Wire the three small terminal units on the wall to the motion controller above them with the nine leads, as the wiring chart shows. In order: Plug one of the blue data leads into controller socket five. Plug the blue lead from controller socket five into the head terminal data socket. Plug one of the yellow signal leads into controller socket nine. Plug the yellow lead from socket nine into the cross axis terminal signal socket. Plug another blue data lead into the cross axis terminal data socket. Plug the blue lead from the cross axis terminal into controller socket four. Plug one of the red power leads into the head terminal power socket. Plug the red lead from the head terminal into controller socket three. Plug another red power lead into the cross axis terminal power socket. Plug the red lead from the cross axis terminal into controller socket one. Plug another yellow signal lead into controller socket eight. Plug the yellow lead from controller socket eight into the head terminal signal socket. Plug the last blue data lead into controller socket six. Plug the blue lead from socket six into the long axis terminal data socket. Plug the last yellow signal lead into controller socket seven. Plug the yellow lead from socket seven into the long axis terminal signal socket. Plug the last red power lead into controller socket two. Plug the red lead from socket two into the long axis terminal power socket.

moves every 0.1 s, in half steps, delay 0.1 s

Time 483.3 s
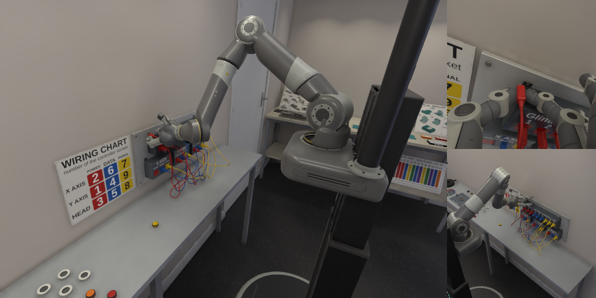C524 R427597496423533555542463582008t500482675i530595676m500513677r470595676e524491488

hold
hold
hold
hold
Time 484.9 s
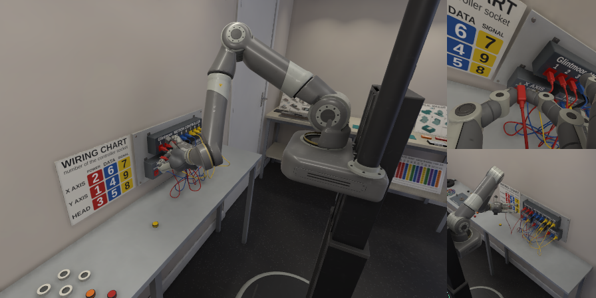C524 R447614468433540562545456577006t500484675i530595676m500513677r470596676e511498473

R508608494502500501500e452602481
R498598514501498503500e468594501
R487582534501496503500
R479552554499498502500
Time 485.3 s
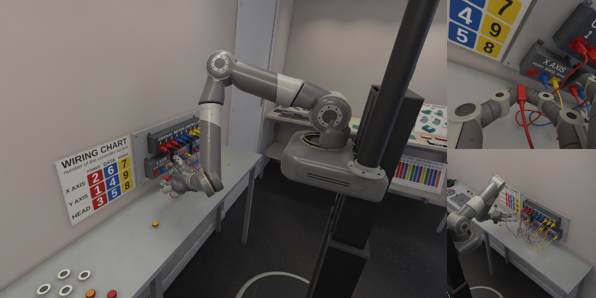C524 R447636468432538563545454577006t500484675i530595676m500513677r470596676e500520469

R473524567
R470508568
R472502563
R479502548
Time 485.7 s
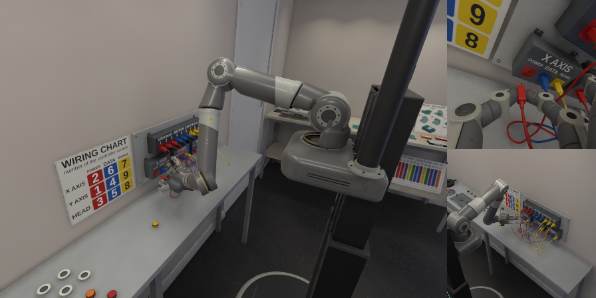C524 R441642483431537563545455577006t500484675i530595676m500513677r470596676e501526475

R487502529
R494500513
hold
hold
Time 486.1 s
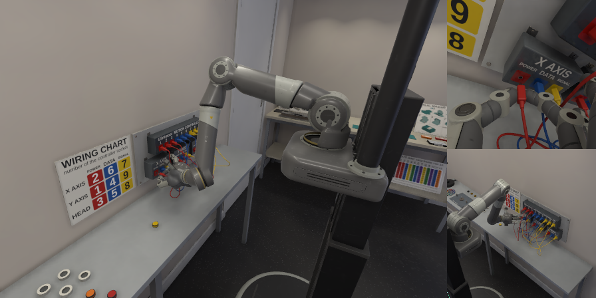C524 R438642488431538562545455577006t500484675i530595676m500513677r470596676e502525479

hold
hold
hold
hold
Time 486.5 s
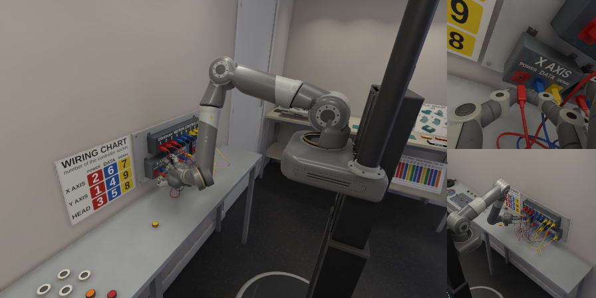C524 R439642488431538562545455577006t500484675i530595676m500513677r470596676e502525479

hold
hold
hold
hold
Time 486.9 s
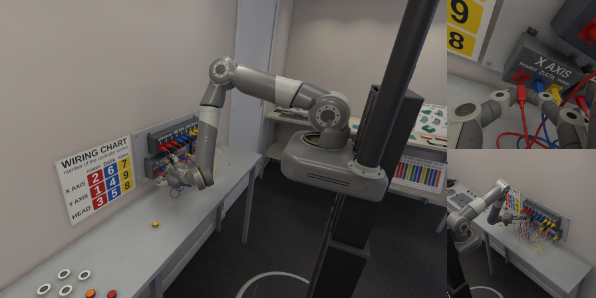C524 R439642488431538562545455577006t500484675i530595676m500513677r470596676e502525479

hold
hold
hold
hold
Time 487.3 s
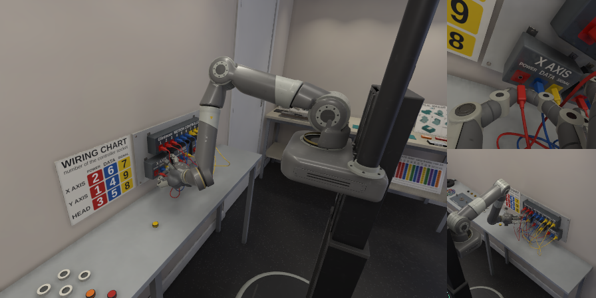C524 R439642488431538562545455577006t500484675i530595676m500513677r470596676e502525479

hold
R499500502
R495500503501502503500
R492502504503502505500
R491504503503502505500
R490502505503502505500
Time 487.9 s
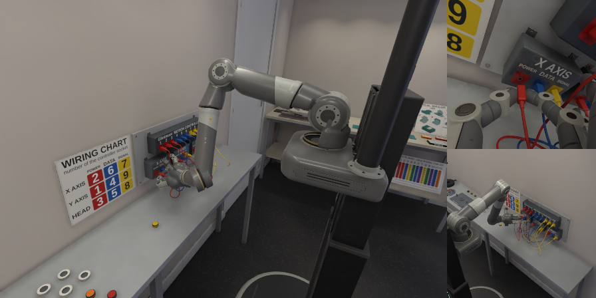C524 R438642489431536563547455576006t500484675i530595676m500513677r470596676e502526478

R490500505
R491500503
R491500503
R490500505
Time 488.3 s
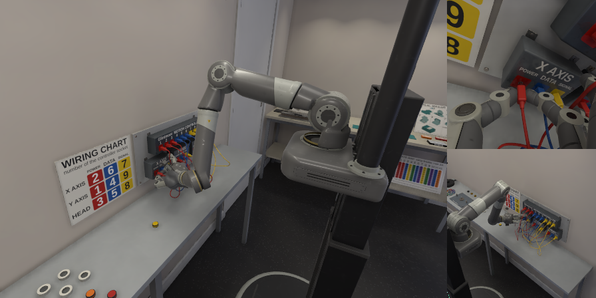C524 R435643490431534564548455575006t500484674i530595676m500513677r470596676e501528478

R487500507
R485500508
R482500509
R480498511e502504507
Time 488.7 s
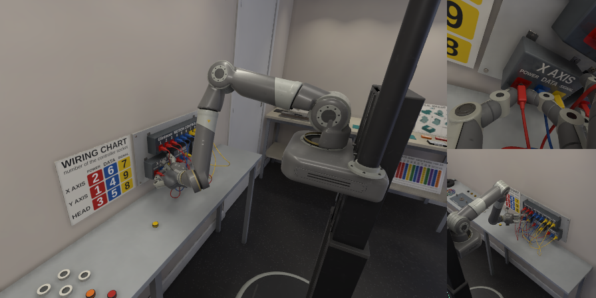C524 R434643490431534564548455575006t500484674i530595676m500513677r470596676e501528478

R477498512
R475498513
hold
R497502501500500500500
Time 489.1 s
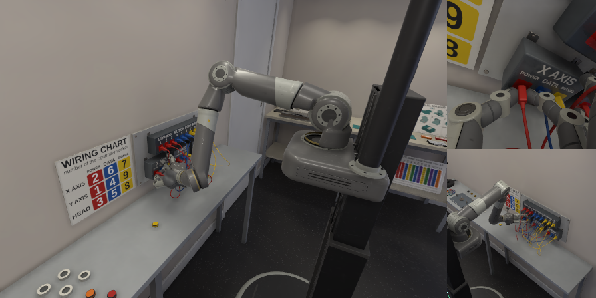C524 R434643490431534564548455575006t500485673i530595676m500514677r470596676e502528478

hold
hold
R495500503
hold
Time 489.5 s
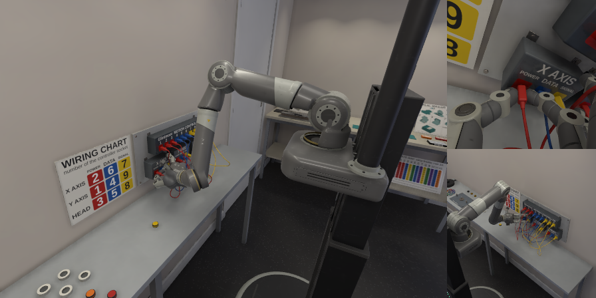C524 R434643490431534564548455575006t500485674i530595676m500513677r470596676e502528478

hold
R490498505502502501500
R484498510
R477498512
R472498516499502502500
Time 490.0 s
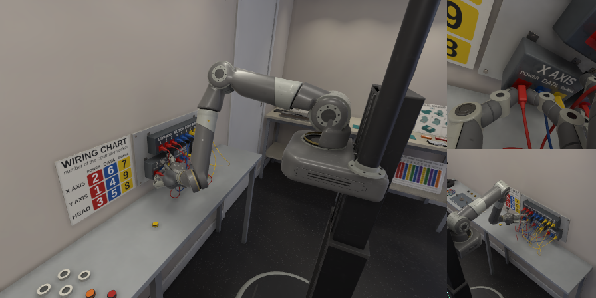C524 R434643490432534565548455575006t500485674i530595676m500514677r470596676e501528478

R467498519
R462498522501504503500
hold
hold
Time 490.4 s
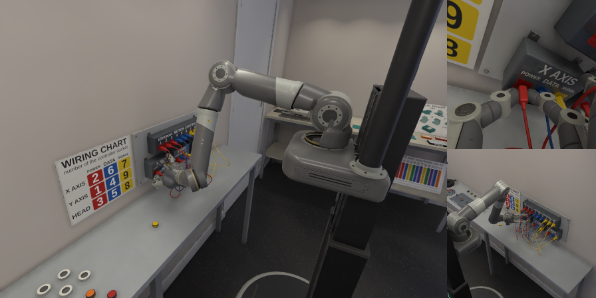C524 R433643490432535565549455575006t500486673i530595676m500515677r470596676e501529478

R474496517501500503500
R483496514
R491498508501500503500
R498498506501500503500t500525488
